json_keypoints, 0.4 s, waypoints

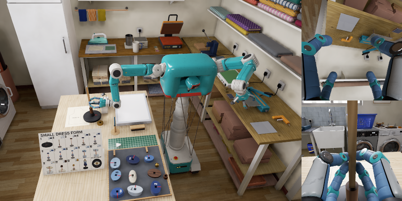R 66 -813 152, -11 -99 6, -70 3 -71, 12, tips 0 -12 121, 14 0 122, 0 13 122, -12 0 121. L 474 260 375, -23 59 -77, -48 -76 -44, 84, tips 0 48 123, 49 0 123, 0 -49 123, -49 0 123. Base. Camera 1552 -623 1257, -79 16 -60, 17 98 4
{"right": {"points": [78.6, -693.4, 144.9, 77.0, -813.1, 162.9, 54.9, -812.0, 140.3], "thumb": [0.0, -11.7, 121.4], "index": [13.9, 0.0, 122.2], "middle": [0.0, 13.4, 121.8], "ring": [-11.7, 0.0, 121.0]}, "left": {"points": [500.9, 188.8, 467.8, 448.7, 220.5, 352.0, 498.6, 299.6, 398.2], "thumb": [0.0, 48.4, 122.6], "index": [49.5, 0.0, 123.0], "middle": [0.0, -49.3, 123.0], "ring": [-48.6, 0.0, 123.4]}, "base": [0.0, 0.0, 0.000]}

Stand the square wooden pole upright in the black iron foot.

{"right": {"points": [78.3, -694.1, 143.4, 77.6, -813.6, 163.4, 53.9, -812.7, 139.1], "thumb": [0.0, -13.7, 121.8], "index": [15.8, 0.0, 122.6], "middle": [0.0, 15.5, 122.2], "ring": [-13.8, 0.0, 121.5]}, "left": {"points": [501.2, 189.0, 467.9, 449.1, 220.0, 351.9, 498.8, 299.6, 397.9], "index": [49.6, 0.0, 123.0], "middle": [0.0, -49.6, 123.0], "ring": [-48.1, 0.0, 123.3]}, "base": [0.3, 0.0, 0.000]}
